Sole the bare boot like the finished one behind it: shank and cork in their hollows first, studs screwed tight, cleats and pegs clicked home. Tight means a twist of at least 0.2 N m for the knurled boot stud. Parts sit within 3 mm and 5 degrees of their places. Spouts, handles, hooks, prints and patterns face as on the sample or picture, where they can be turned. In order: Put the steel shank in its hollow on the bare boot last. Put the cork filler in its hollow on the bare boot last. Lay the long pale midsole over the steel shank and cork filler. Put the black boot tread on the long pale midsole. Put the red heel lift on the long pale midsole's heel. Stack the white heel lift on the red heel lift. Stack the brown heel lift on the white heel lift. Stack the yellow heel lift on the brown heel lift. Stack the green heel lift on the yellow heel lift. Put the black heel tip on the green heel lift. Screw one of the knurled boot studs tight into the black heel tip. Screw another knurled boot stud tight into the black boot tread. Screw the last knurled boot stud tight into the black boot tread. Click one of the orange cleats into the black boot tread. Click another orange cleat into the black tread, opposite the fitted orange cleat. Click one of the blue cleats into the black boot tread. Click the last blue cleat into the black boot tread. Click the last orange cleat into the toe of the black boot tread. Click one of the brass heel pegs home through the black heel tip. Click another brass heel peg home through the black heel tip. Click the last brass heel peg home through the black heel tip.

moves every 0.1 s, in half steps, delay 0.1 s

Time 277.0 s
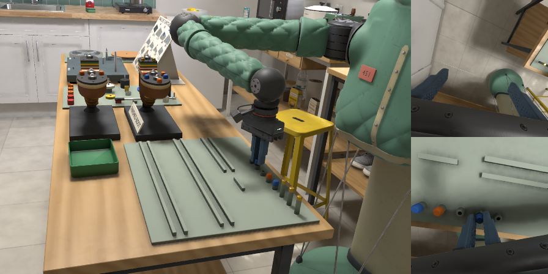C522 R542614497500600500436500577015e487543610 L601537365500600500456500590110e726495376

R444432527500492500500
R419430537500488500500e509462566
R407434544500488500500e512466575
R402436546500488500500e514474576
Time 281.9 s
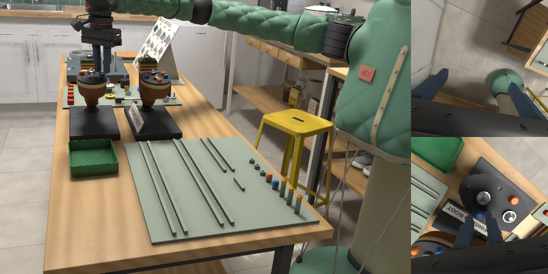C522 R426573549500600500409500540022e498531653 L601537366500600500456500590110e727495376

R500498503500500500478
hold
hold
hold
R501500501
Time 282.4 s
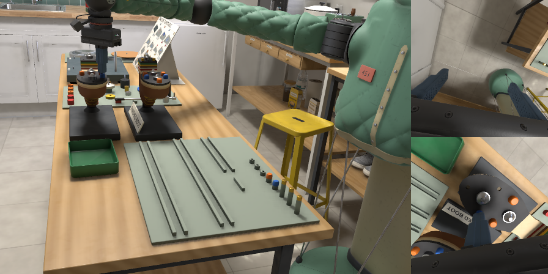C522 R425573549500600500409500541000e498531653 L601537366500600500456500590110e727495376

R501506501
R500514503
R502518504
R502524504
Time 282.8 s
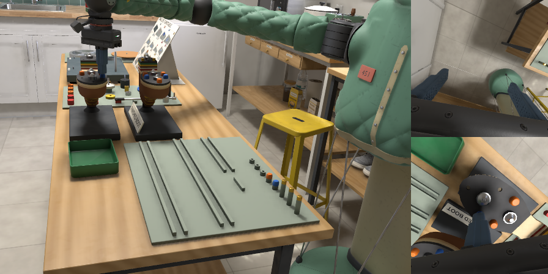C522 R426574549500600500409500540000e498532653 L601537366500600500456500590110e727495376

R500530503
R500532503
hold
hold
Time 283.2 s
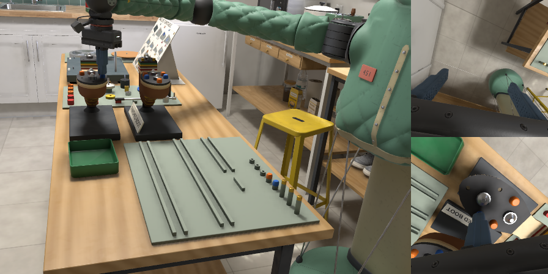C522 R426575549499600500409499541000e498532653 L601537366500600500456500590110e726495376

R502518504
R503504503500500497525
R508476500499498499500
R520448491500494500500e498474487
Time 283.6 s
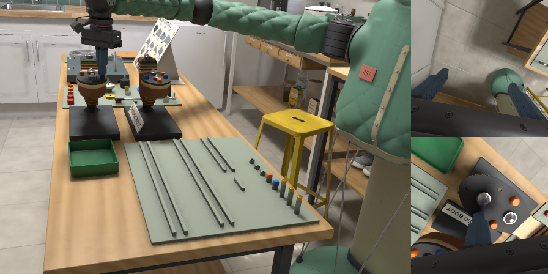C522 R425575549500600500409500541000e498532652 L601537365500600500456500590110e726495376

R554442471499490501500
R589462452500488500500
R606496440500486500500
R605520437500486500500
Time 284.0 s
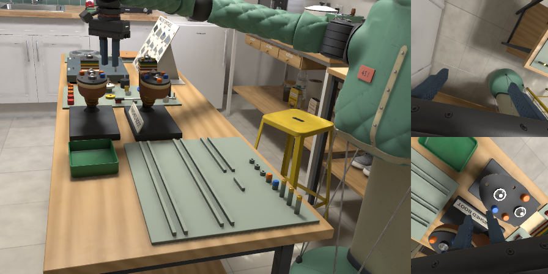C522 R438566542500600500406500534025e498528652 L601537366500600500456500590110e727496376

R605536437500486500500
R604538439499486499500e488508469
R603538440499486499500
R603538440501486499500
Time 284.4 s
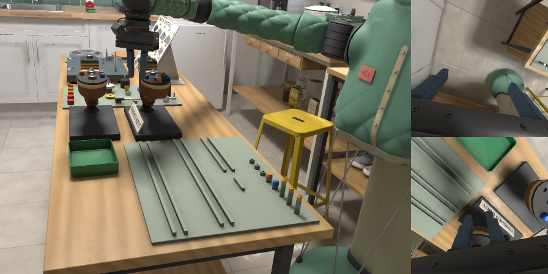C522 R460573528499600500403499524025e496529648 L600537366500600500456500590110e726495376

R604540439500486500500
R604540439499486499500
R604540439499486499500
R604540439499486499500e481512433
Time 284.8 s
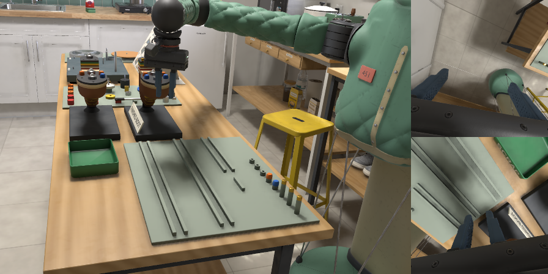C522 R481582514499600500401499514025e493533639 L601537365500600500456500590110e726495376

R601540439499486499500e482508428
R604538439500486500500e482512420
R603538440500486500500
R604538439499486499500
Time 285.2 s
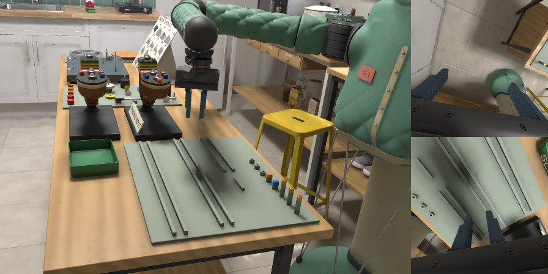C522 R502591501499600500400499504025e489534624 L601537365500600500456500590110e726495376

R604540439499486499500
R603540440500486500500
R604540439500486500500e494520393
R604540439499488499500e498518394
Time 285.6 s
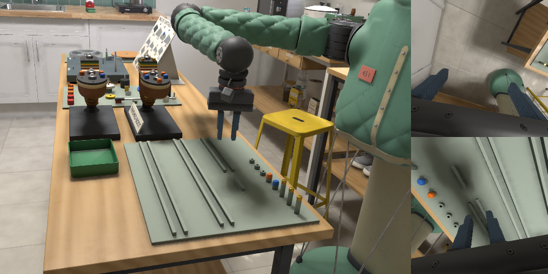C522 R524600487499600500400499493025e487539605 L601537366500600500456500590110e726495376

R597536443499488499500e502522398
R590540450500490500500
R571530459500494500500
R554526469499496499500
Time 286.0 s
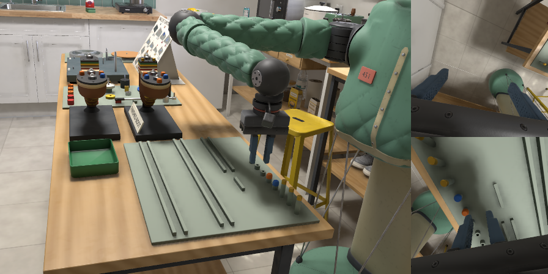C522 R543608475499600501401499486025e488543586 L601537365500600500456500590110e726495377

R538520480
R524510489
R511502497
hold
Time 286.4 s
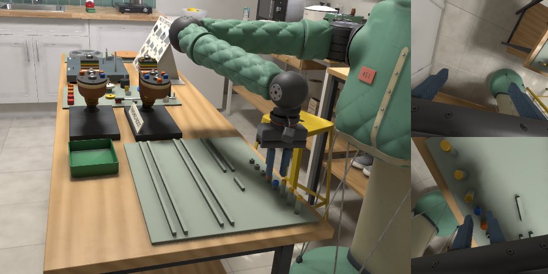C522 R550612471500600500401500484025e489545580 L601537366500600500456500590110e726495377

hold
R499504501
R500512500
R500518500
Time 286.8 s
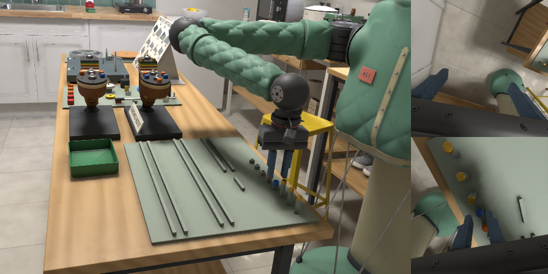C522 R550613470500600500401500484025e489545580 L601537366500600500456500590110e726495377

R500518503
R500516503
R500510503
hold
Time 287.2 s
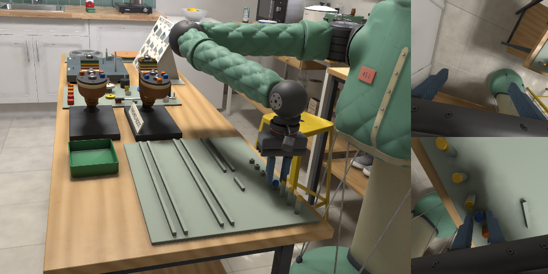C522 R550617470500600500401500484025e489548579 L601537366500600500456500590110e726495377

hold
R501498501500500500483
hold
hold
hold
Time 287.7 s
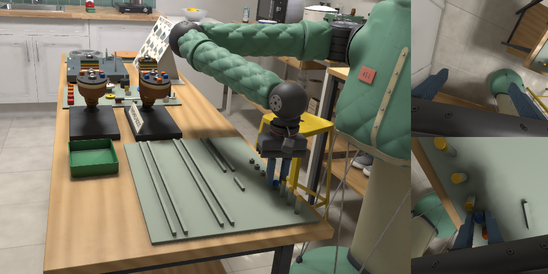C522 R550618470500600500401500484015e489549579 L601537366500600500456500590110e726495377

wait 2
R502484504
R499470504
R493446507499496501500
R483430512500492500500
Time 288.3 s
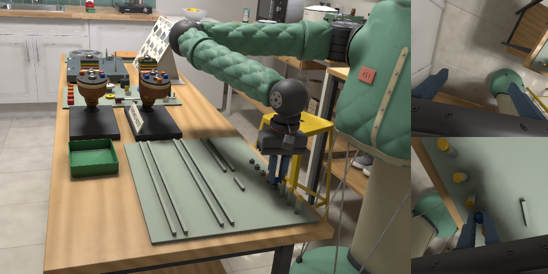C522 R550614470500600500401500484015e489545580 L601537366500600500456500590110e726495377

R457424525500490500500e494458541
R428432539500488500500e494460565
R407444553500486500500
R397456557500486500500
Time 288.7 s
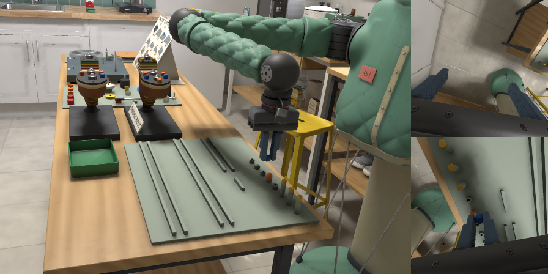C522 R541601475500600500403500477015e488538589 L601537365500600500456500590110e726495377

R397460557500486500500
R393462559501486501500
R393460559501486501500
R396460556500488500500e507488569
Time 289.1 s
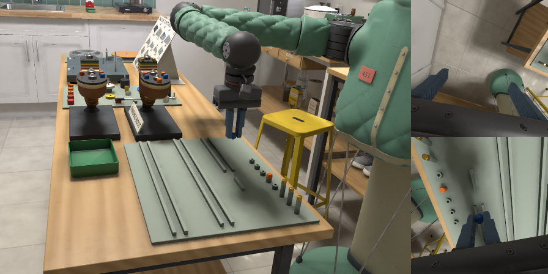C522 R519592487500600500406500467015e488535609 L601537366500600500456500590110e726495377

R394462557500488500500e508488568
R396462559500486500500
R393462562500486500500
R394462557500486503500
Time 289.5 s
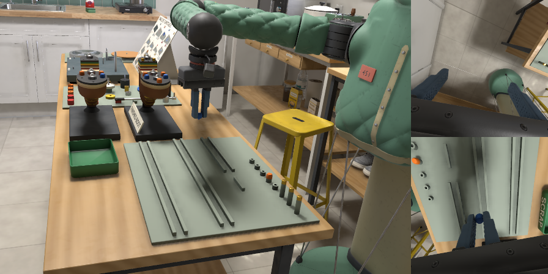C522 R497585499501600500409500458015e490533625 L601537366500600500456500590110e727495376

R393460559500486503500
R393460559501486501500e510490536
R396460559500488500500e508490527
R397462557500488500500e506492520
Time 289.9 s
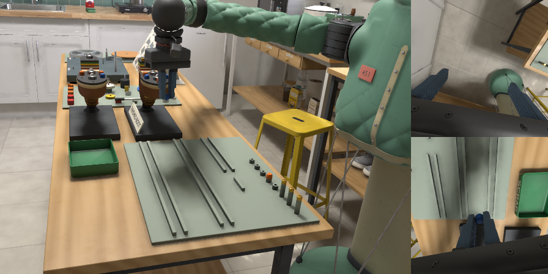C522 R472576512500600500414500448015e493531638 L601537366500600500456500590110e727495376

R396462559499486501500
R393462559500486503500
R394464557501486501500
R393468559501486501500
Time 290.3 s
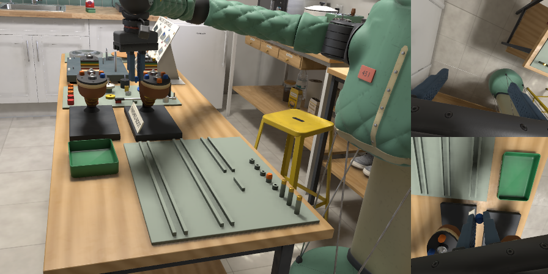C522 R450568524500600500420500440015e494529642 L601537366500600500456500590110e727495376

R392478560499486501500
R394490560499488501500e495500487
R399508559501488501500e495504485
R411520551501488501500e494508480
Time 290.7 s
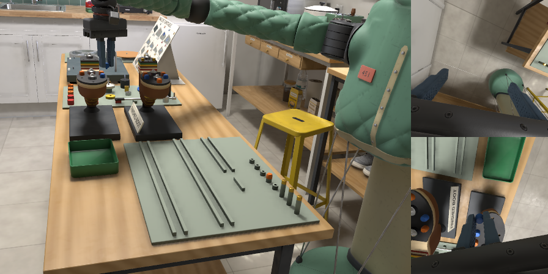C522 R430565535501600499425500433015e495529643 L601537366500600500456500590110e727495376

R428530539501490501500
R446530529
R465524520499498501500
R481514515
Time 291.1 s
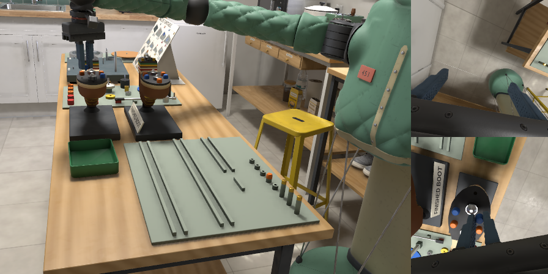C522 R413571544500600500430501429015e494531641 L600537366500600500456500590110e727496376

R493504507
hold
R501498501
hold
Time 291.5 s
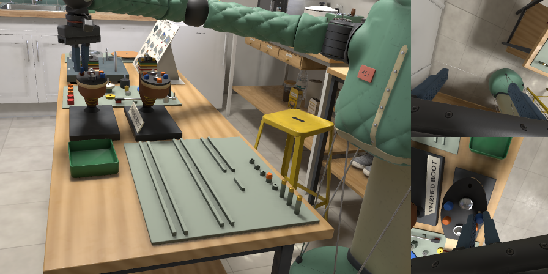C522 R411573545500600500430500428015e494531641 L601537366500600500456500590110e727496376

hold
R503506503
R503512503
R503516503
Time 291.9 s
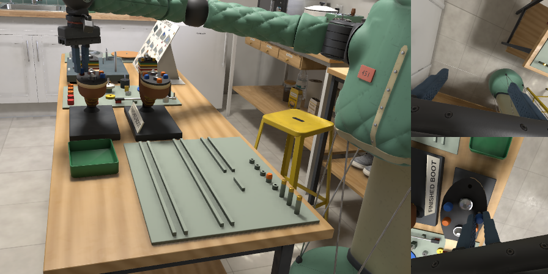C522 R411574545500600500430500428015e494532641 L601537366500600500456500590110e727496376

R500516503
R500514503
R502512504
hold
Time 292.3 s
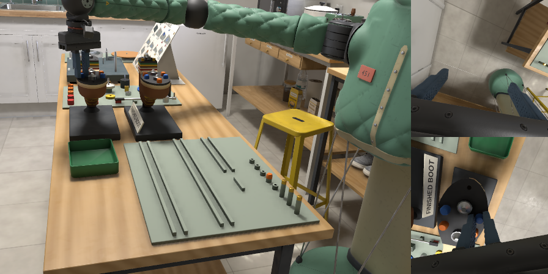C522 R411577545500600500430500428015e494533641 L601537366500600500456500590110e727495376

hold
hold
R500506503500500500510
R500506503500500500507
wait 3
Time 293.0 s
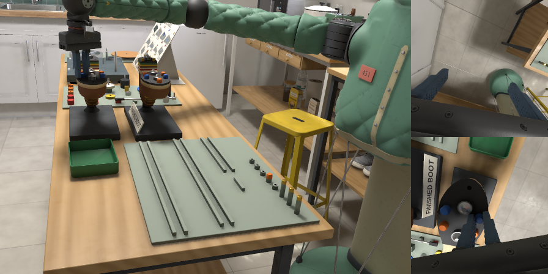C522 R411577545500600500430500428015e494534641 L601537366500600500456500590110e726495376

hold
hold
hold
hold
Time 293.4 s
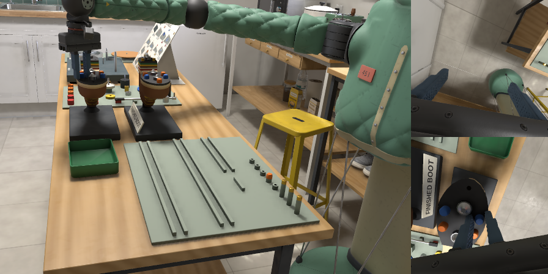C522 R411578545500600500430500428022e494534641 L601537366500600500456500590110e727495376

R502490504
R502482504
R500476503
R501476501
hold
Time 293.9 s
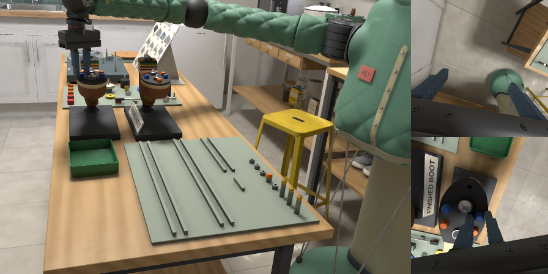C522 R411575545500600500430500428022e494532641 L601537366500600500456500590110e727496376

hold
hold
R500498503500500500478
hold
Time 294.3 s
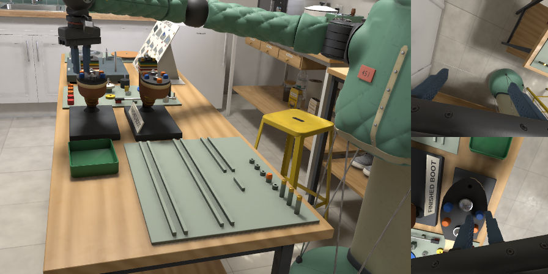C522 R411574545500600500430500428022e494532641 L601537366500600500456500590110e727495376

hold
hold
hold
hold
R502502504
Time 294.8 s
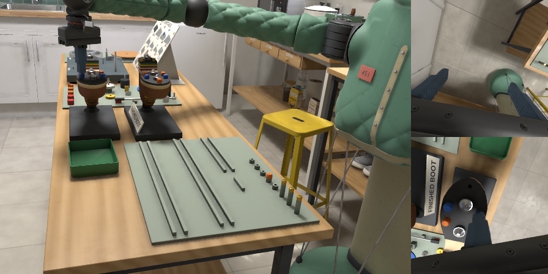C522 R411573545500600500430500428000e494532641 L601537366500600500456500590110e727496376

R502508504
R502514504
R500518503
R500524503
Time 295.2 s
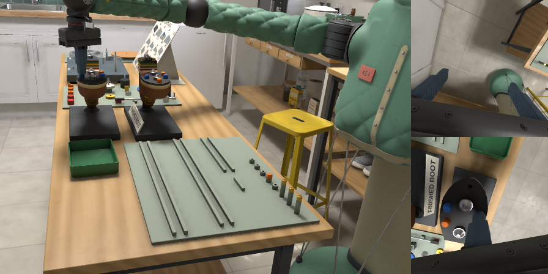C522 R411574545499600500430499428000e494533641 L601537366500600500456500590110e727495376

R500530503
R500532503
hold
hold
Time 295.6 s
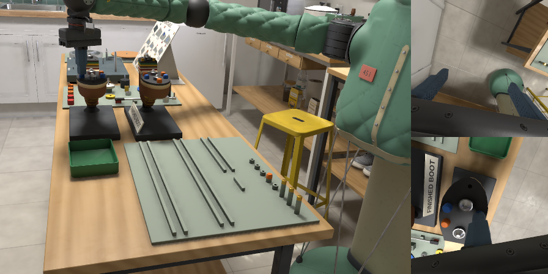C522 R411575545499600499430499428000e494533641 L601537366500600500456500590110e726495376

R501518501
R501502501501500499525
R510474498
R525448491
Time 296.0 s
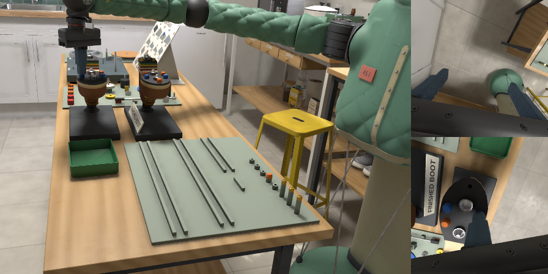C522 R411574545500600500430500428000e493533640 L600537366500600500456500590110e726495376

R563442474e503476500
R599460459e504484507
R617484451e502496504
R616504450e499508499
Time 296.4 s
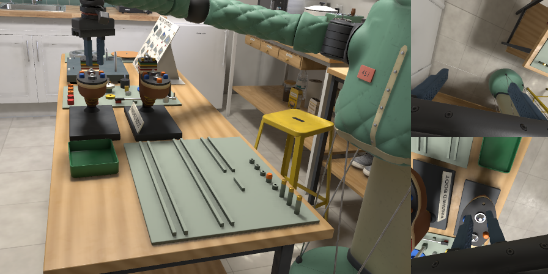C522 R426565538499600500430500428025e495529643 L601537366500600500456500590110e727496376

R612520448499502499500e497510494
R612530448
R614538448
R613542450
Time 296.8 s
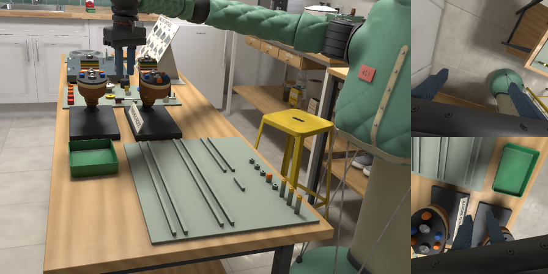C522 R452571525499600500430499429025e495530644 L600537366500600500456500590110e727495376

R613542450
R613544450e487516464
R612544451e487514461
R612544451e486516451
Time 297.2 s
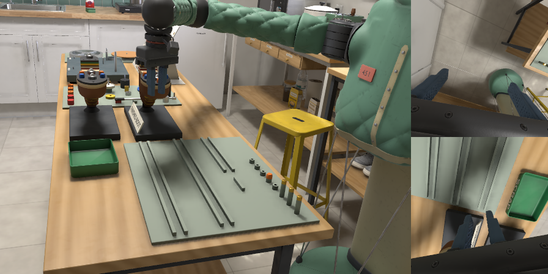C522 R476581514499600500430499429025e493533639 L601537365500600500456500590110e727495376

R612544451499502499500e486518448
R609542451
R610544453
R609542451
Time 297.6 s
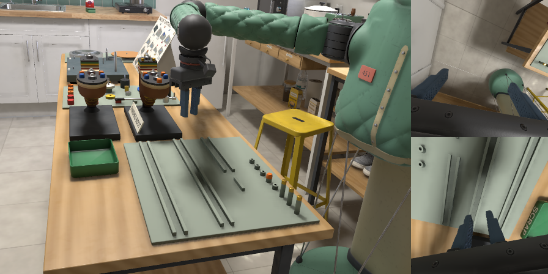C522 R496589504499600500429499430025e491535632 L601537365500600500456500590110e726495376

R613544450
R613544450e487522414
R613544450e490520408
R609540451500502500500e493520405
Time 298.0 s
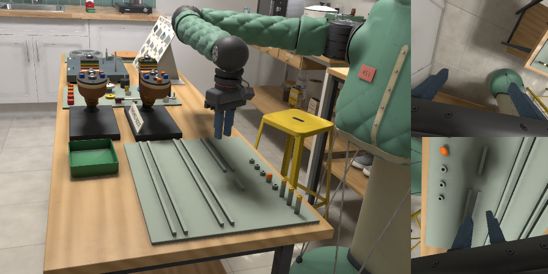C522 R522600491499600500429499430025e488540613 L601537365500600500456500590110e726495376

R605542456
R598536457
R578534466
R561530475
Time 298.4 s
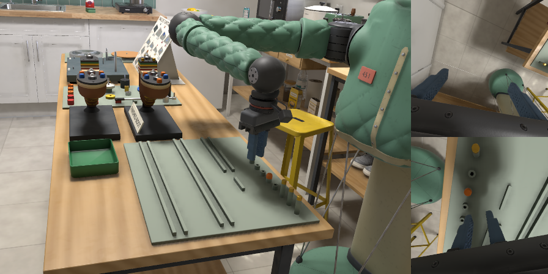C522 R540607483499600500428500430025e487543599 L601537365500600500456500590110e726495377

R539522485
R525512491
R511504497
hold
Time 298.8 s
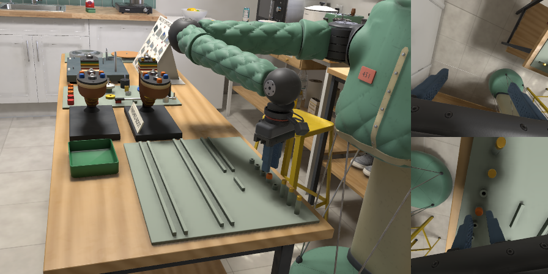C522 R548612479499600500428500430025e487547590 L601537366500600500456500590110e726495377

hold
hold
Re500484494
Re501460490
Re501442490
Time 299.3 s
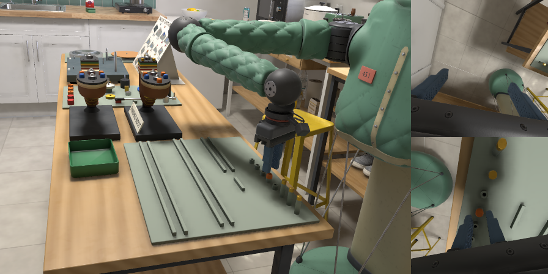C522 R548612479499600500428500430025e487546589 L601537366500600500456500590110e726495377

Re502438489
Re505438486
Re508438483
Re508440486
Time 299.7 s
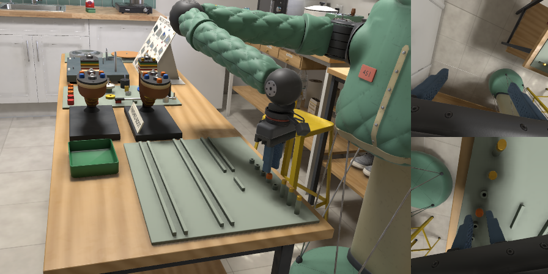C522 R548612479499600500428500430025e489529587 L601537366500600500456500590110e726495376

Re507460487
hold
hold
hold
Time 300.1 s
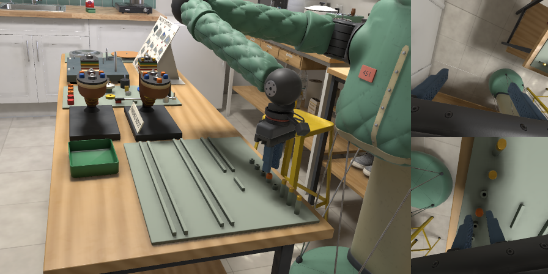C522 R548612479499600500428500430025e489523586 L601537366500600500456500590110e726495376

R501504501
R501510501
R501518501
R500520503
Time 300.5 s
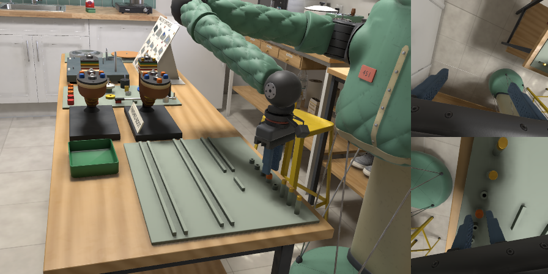C522 R548614479499600500428500430025e489525585 L601537366500600500456500590110e726495376

R500516503
R501510501
R503504503
hold
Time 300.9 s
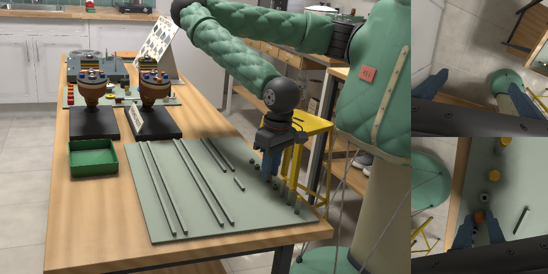C522 R548617479500600500428500430025e489527585 L601537366500600500456500590110e726495376

hold
R500496503500500500483
hold
hold
R501498501
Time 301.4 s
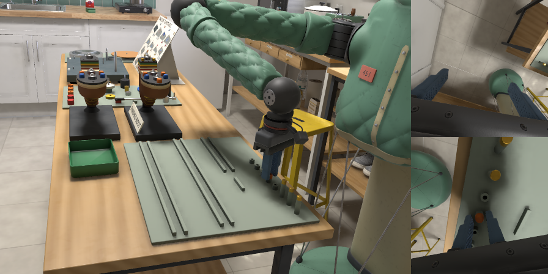C522 R548617479500600500428500430015e489527585 L601537366500600500456500590110e726495376

hold
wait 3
R500486503
R497470503
R483450509e501472520
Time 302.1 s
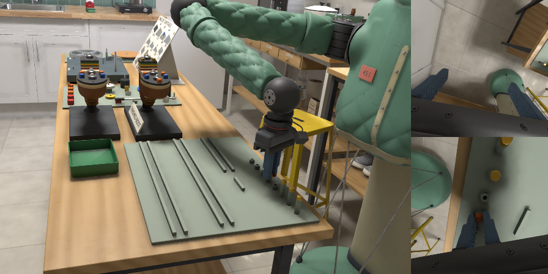C522 R548616479499600500428500430015e489526586 L601537365500600500456500590110e726495376

R465438520e501468537
R433436533e499472565
R407444544500498500500e499480586
R390448550
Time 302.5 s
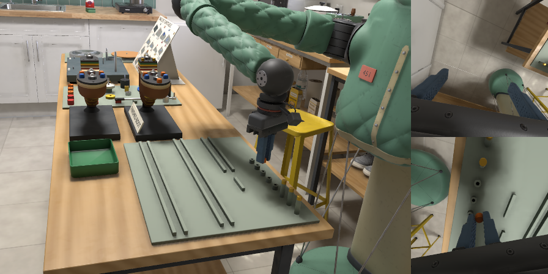C522 R538604484499600500428500430015e489519600 L601537366500600500456500590110e726495376

R388454552
R391456552
R388454552500498500500
R390454550e509496563
